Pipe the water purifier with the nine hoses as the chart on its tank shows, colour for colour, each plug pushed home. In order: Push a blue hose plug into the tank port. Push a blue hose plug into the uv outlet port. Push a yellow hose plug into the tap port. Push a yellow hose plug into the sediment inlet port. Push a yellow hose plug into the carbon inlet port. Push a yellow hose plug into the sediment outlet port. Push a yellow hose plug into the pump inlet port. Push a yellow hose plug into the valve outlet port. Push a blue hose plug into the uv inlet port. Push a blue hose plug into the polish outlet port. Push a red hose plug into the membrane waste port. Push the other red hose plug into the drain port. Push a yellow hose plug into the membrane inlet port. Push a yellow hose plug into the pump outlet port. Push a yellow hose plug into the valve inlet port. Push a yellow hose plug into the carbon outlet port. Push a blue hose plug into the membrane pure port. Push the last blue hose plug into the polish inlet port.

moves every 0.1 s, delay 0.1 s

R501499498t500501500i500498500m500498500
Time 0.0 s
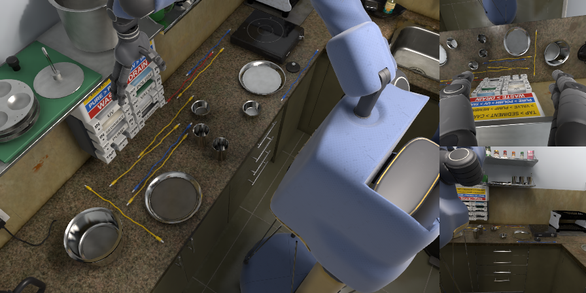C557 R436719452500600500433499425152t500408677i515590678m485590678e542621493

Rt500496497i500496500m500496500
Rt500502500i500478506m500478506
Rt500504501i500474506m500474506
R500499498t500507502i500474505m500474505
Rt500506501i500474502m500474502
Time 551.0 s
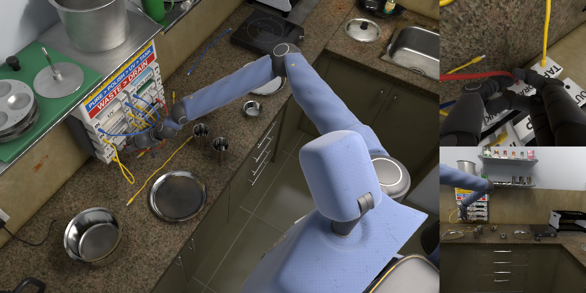C557 R400846475430570514433444451000t500492669i515507673m485474619e555739495

R485499509t500512492
R484499509t500515491i500491496
R484499509t500519489i500485493
R487497507t500522487i500483492e492500497
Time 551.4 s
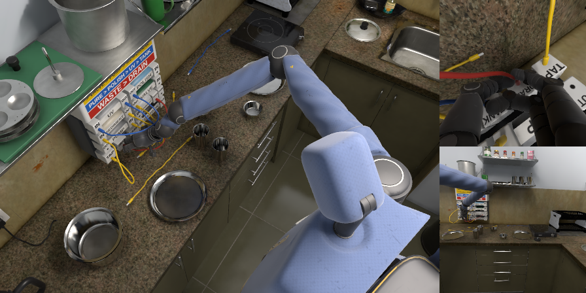C557 R398847477431571514433444451000t500494666i515505671m485474619e554740494

R489495506t500525485e494498498
R494494502t500525485e499497500
R500493498i500483493
R502493496
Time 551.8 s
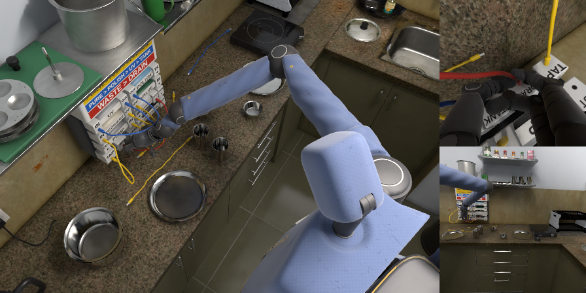C557 R399847477430570515433444451000t500497667i515506672m485474619e554739494

R502494495t500502501i500489496
Rt500503499i500487494
R500495496t500506496i500490495
Rt500507494i500492495
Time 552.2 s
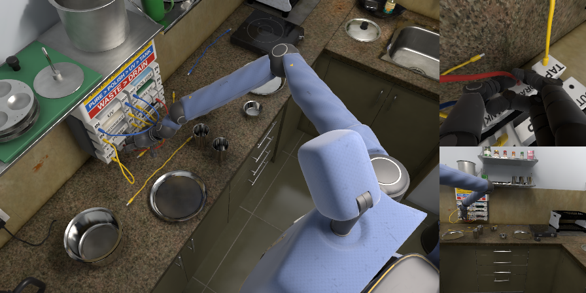C557 R400847476430570515433444451000t500495668i515505673m485474619e555739495

Rt500508494
Rt500497498i500513505
Rt500492499i500519505
Rt500488500
Rt500496501i500515502
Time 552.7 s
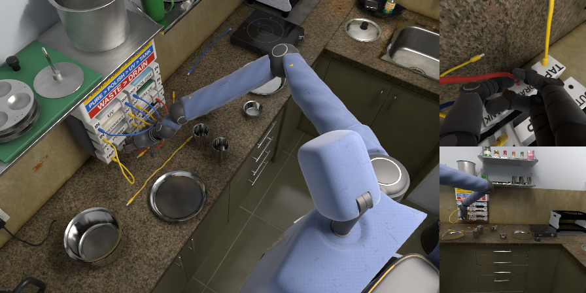C557 R400846476430570515433444451000t500489667i515517677m485474619e555739495

Rt500502502
hold
Rt500503501i500502500
hold
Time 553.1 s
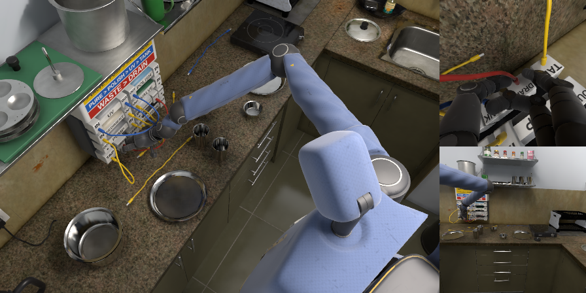C557 R400846476430570515433444451000t500489669i515528678m485474619e555739495

hold
Rt500501500
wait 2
R503495499
R507490499
R514482496
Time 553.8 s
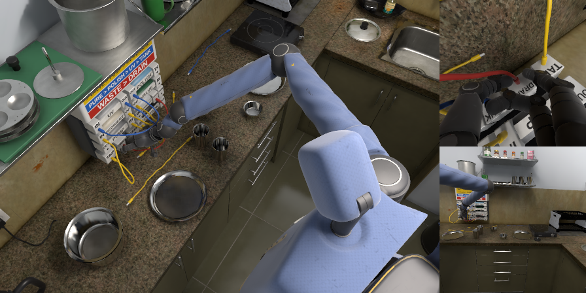C557 R401845476430570515433444451000t500490669i515528678m485474619e557738495

R520476492e518486507
R530471491e526482509
R539469492e536482511
R547466492e541480510
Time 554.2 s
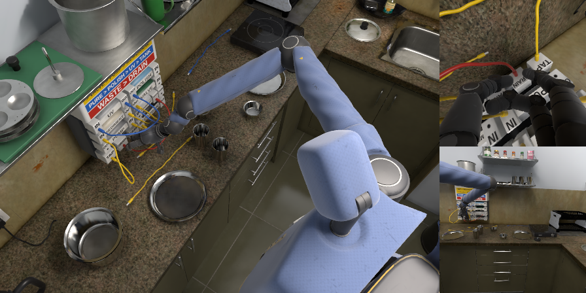C557 R411836474430570513434443450000t500490669i515528678m485474619e568731499

R552460490502502500500e543475510
R549467489504500497500e534477507
R546473487506497494500e527474504
R545478485507495492500e524472502
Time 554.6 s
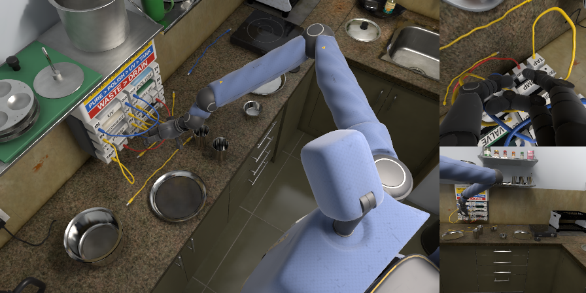C557 R433821469432571516433448447000t500490669i515528678m485474619e584720502

R545478485508494491500e520470501
R546480489510491488500e516467499
R545481494512489485500e510462497
R539485502513487482500e500462495
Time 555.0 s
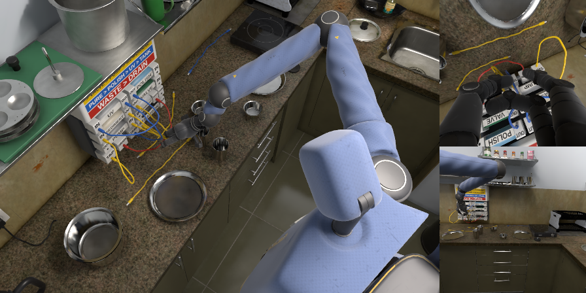C557 R452813465441578519434466433000t500490669i515528678m485474619e591707502

R531488509513485480500e493464494
R522493514513484480500e486468493
R517496518512484480500e482471492
R513500521511484479500
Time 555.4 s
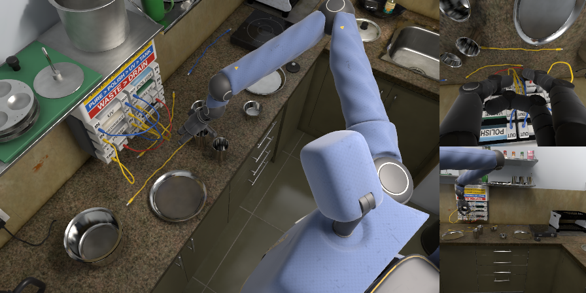C557 R464811471458588522447496415000t500490669i515528678m485474619e588693499

R510504524511483479500
R506513526510483479500
R501521528508484480500
R495532528507485482500e458506493
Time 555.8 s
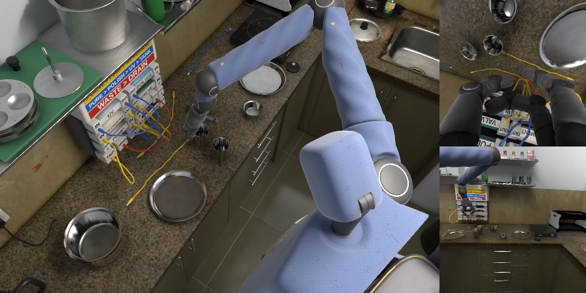C557 R467816482478594527471520406000t500490669i515528678m485474619e575688496

R490539528506487485500e456513493
R485544525504490488500e457522494
R483546523503492491500e462528495
R483546521503494493500e469541498
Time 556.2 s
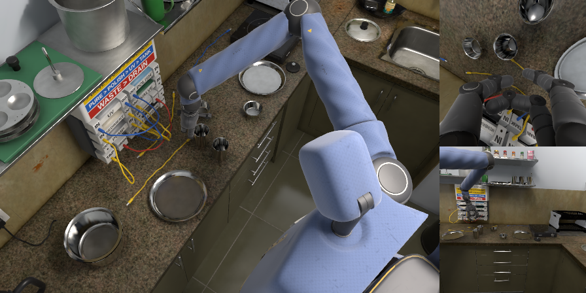C557 R462835494491595529491528405000t500490669i515528678m485474619e558695493

R484544518502495494500e477548500
R486542515502496495500
R488537512502496497500
R491530508501497498500
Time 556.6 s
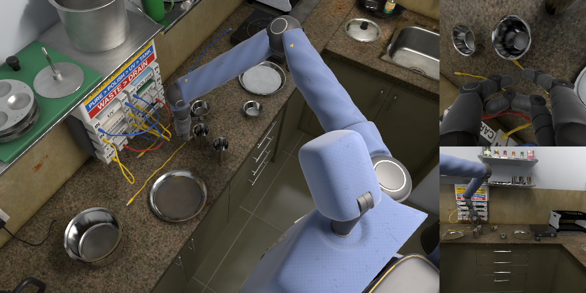C557 R456853501497595531500531405000t500490669i515528678m485474619e548711492

R495524504501498499500
R498517501
R499510500
R499504499
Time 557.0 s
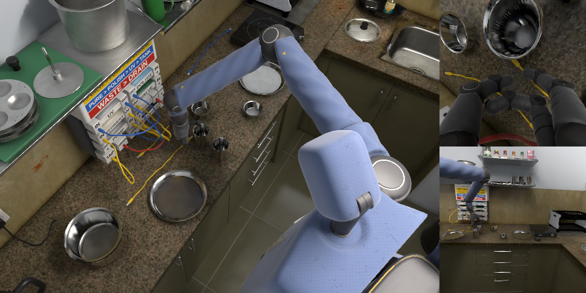C557 R455861503497595531502531405000t500490669i515528678m485474619e545717491

hold
hold
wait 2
R500502499
R500507499
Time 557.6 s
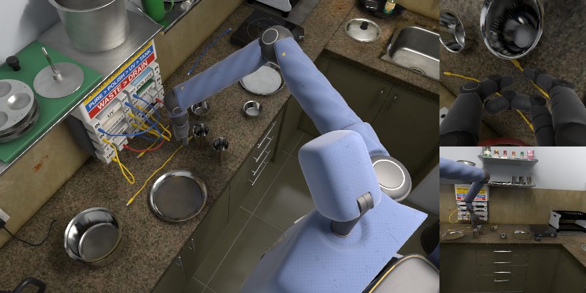C557 R455862503497595531502531405000t500490669i515528678m485474619e545718491

R500513499
R500516498e498519500
R501516498
R501513498e503522501
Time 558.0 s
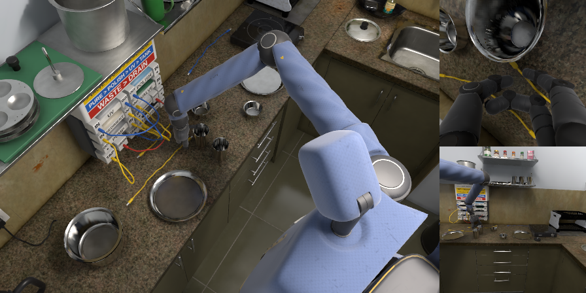C557 R455869503497595531502531405000t500490669i515528678m485474619e544723491

R500508499e503519501
R501505499
R500501498
hold
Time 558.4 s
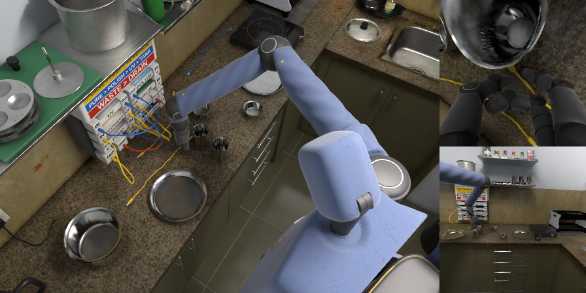C557 R455871503497595531502531405000t500490669i515528678m485474619e546728492

R500499498
hold
hold
R499498502
R497498505
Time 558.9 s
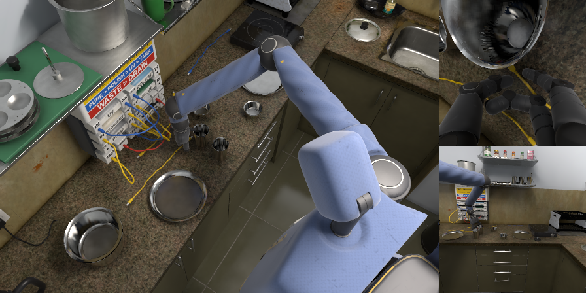C557 R455871503497595531502531405000t500490669i515528678m485474619e546728492

R494499511
R492499516
R492498519
R492498518
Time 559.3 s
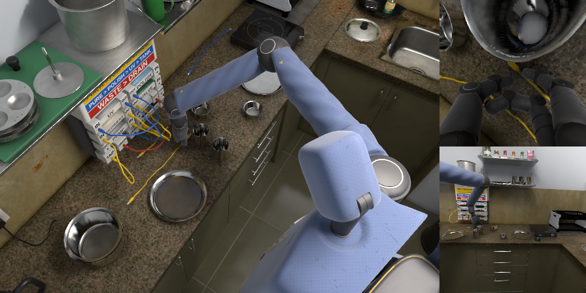C557 R452872510497595531502531405000t500490669i515528678m485474619e544729491

R494498513
R497497507
R500491501
R501484497e499490500
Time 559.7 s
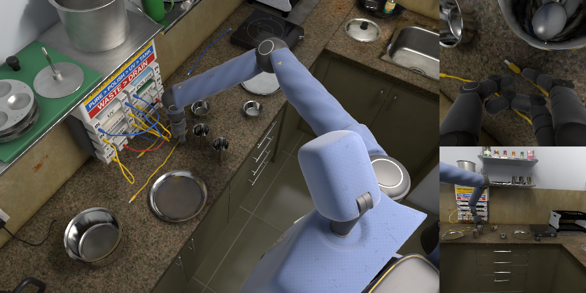C557 R450871514497595531502531405000t500490669i515528678m485474619e544729491

R502476493e500485502
R503472491
R502474492
R502485494500500499500
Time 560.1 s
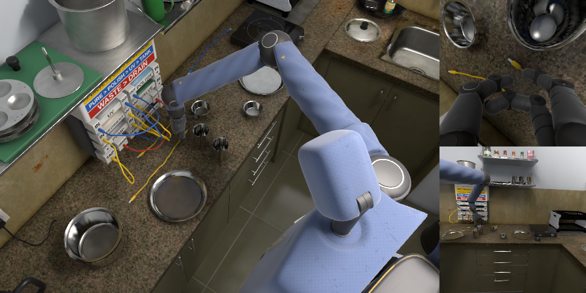C557 R451861511497595531502531405000t500490669i515528678m485474619e546721492

R500491498
hold
R500499498
hold
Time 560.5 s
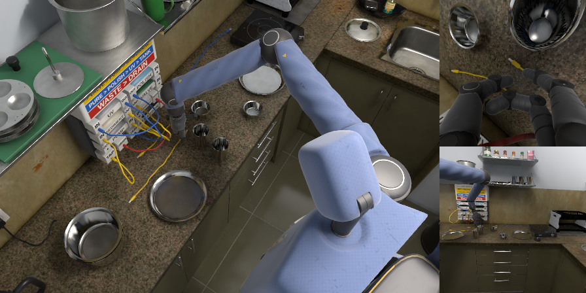C557 R451859511497595531502531405000t500490669i515528678m485474619e546720492

R500499498
R500502498
R500507498
R500514499
R500519500
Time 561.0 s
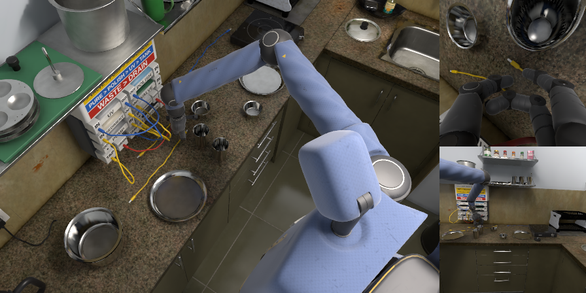C557 R451862511497595531502531405000t500490669i515528678m485474619e545723491

R500520499
R500518498
R500512499
R500506500
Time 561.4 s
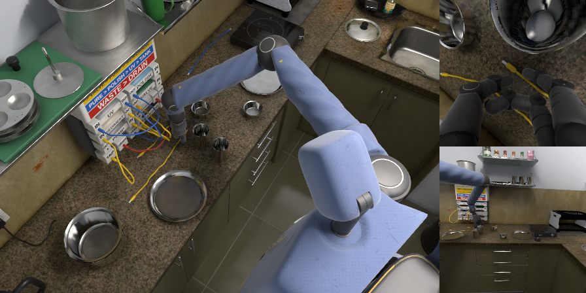C557 R451870511498595531502531405000t500490669i515528678m485474619e544728491

R499502502
R496500505
R492499511
R489498515e490505495
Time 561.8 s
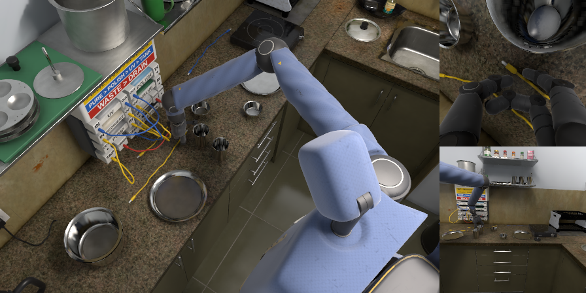C557 R450872513497595531502531405000t500490669i515528678m485474619e542730490

R490498513e490504495
R493497508e492503496
R497491502e498499499
R500483498e502493501
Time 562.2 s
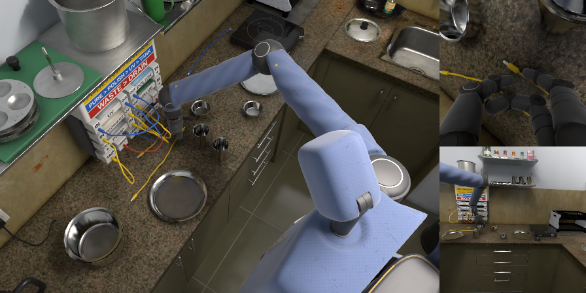C557 R446871518498595531502531405000t500490669i515528678m485474619e540729489

R502475495e504487502
R501470494
R501476494
R501485496
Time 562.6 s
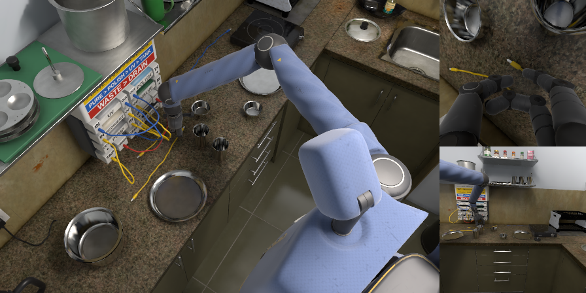C557 R447861517497595532502532405000t500490669i515528678m485474619e543722490

R501492497
hold
hold
hold
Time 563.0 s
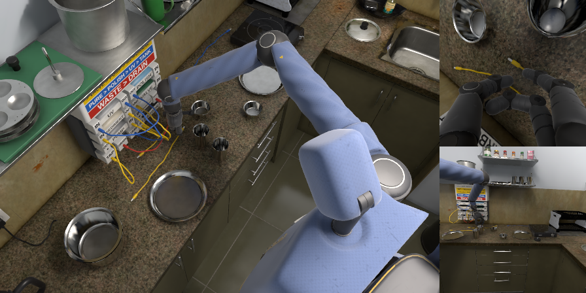C557 R447859516497595531502532405000t500490669i515528678m485474619e543721490

hold
hold
R500497499
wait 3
R500503499
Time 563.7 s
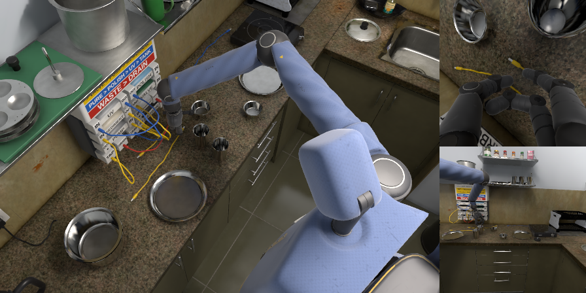C557 R447859516497595532502532405000t500490669i515528678m485474619e543721490

R500508498
R500515498
R500519497
R501521497
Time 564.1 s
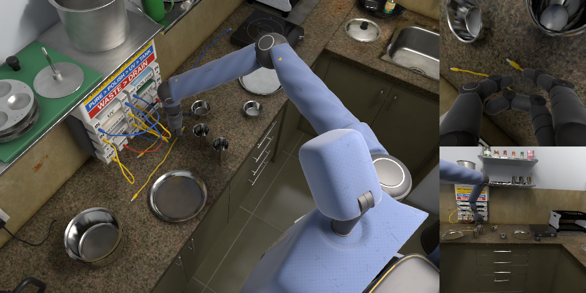C557 R447865516498595531502531405000t500490669i515528678m485474619e542726490

R500517498500500501500
R500513497
R500508498
R498502501
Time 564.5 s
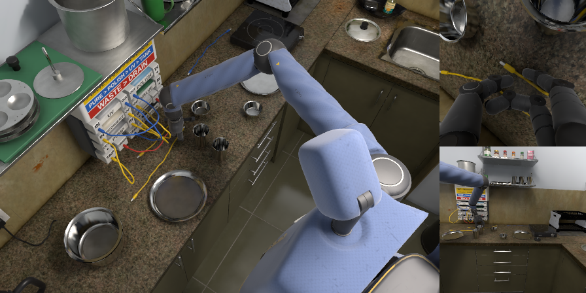C557 R447871516497595531502531405000t500490669i515528678m485474619e541730490

R496499505
R492498510
R490499513
R491499512
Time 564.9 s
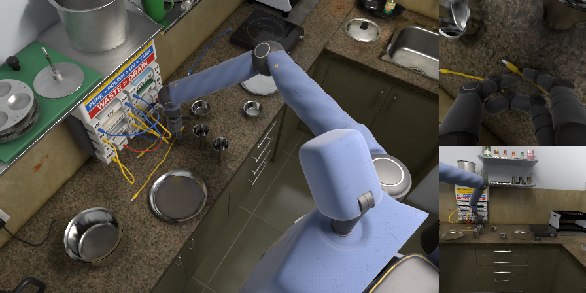C557 R444872520497595531502531405000t500490669i515528678m485474619e539731488

R494497508e490502495
R498491502i500501501
R500483498
R502475495
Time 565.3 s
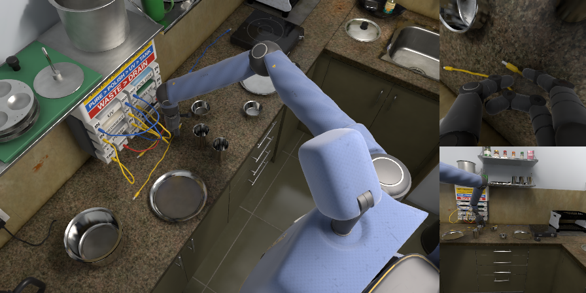C557 R443869522496595532502532405000t500490669i515529678m485474619e539729488

R502469495
R502474496
R501482497
R500490497
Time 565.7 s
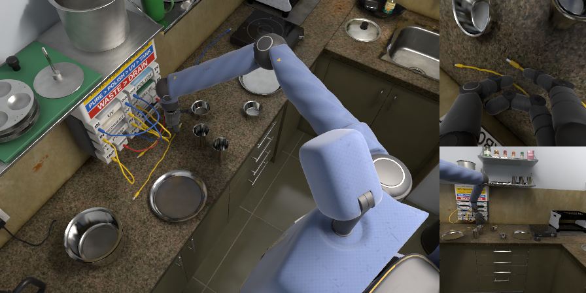C557 R444860520496595532502532405000t500490669i515529679m485474619e541723490

hold
hold
hold
R502493498499501500500
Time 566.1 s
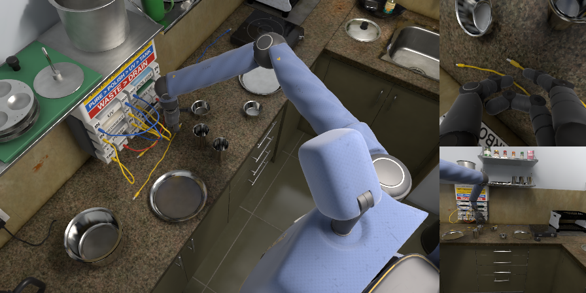C557 R444859520497595532502532405000t500490669i515529679m485474619e541723489

R505487496499503501500
R508479494500506502500
R511471493500509503500e512485505
R514462491500513505500
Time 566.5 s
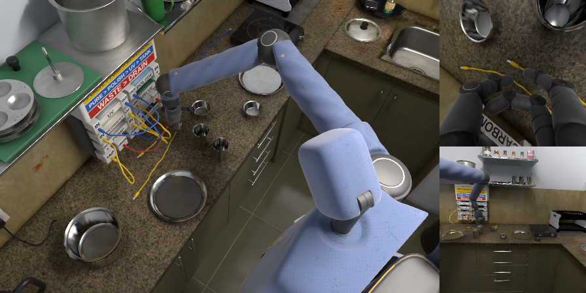C557 R447852519496595532494532405000t500490669i515529679m485474619e546718492

R516457489500517506500
R517457490500521507500
R516460490500524508500
R513465492500525509500
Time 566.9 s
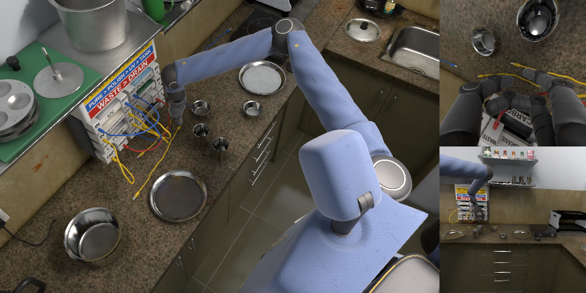C557 R453835515495594534464529412000t500490669i515529679m485474619e557710495

R511471493500525509500e514492504
R509477494500525509500e509490502
R507480495500526510500e506484500
R506486496500525510500e505489500
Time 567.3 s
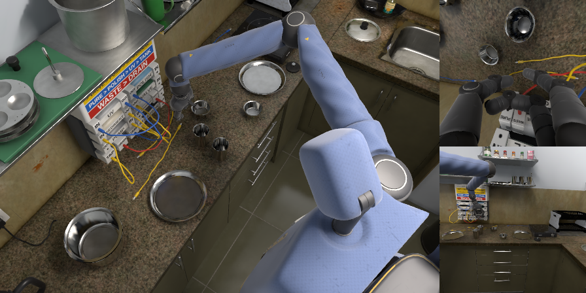C557 R457825513494593535431522431000t500490669i515529679m485474619e562705496

R505489497499525510500e505497501
R503492498499525510500
R502495499500525510500e501498500
R502498500500525510500e499495499
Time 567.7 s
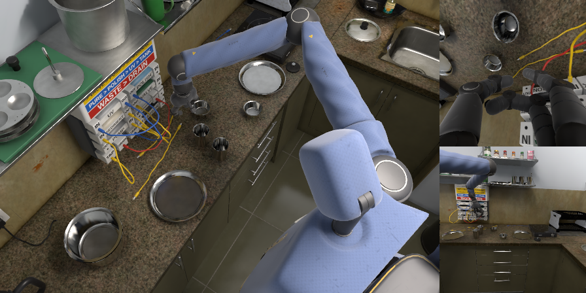C557 R459822513493593537408509461000t500490669i515529679m485474619e564703497

R501500500500524511500e500499500
R500504499500524511500
R499507500500525511500
R498512502499525511500
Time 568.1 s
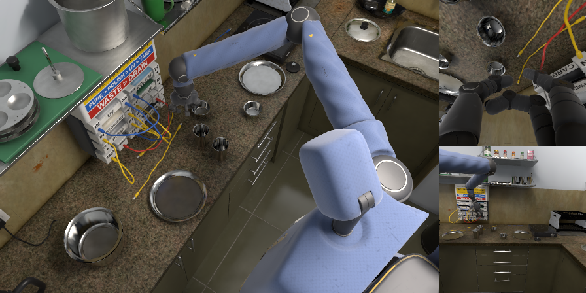C557 R459824513492592539400493496000t500490669i515529679m485474619e564704497

R497516503499524512500
R496522503500524512500e499524502
R495527503500524512500e496526501
R493533503499523512500e493531501
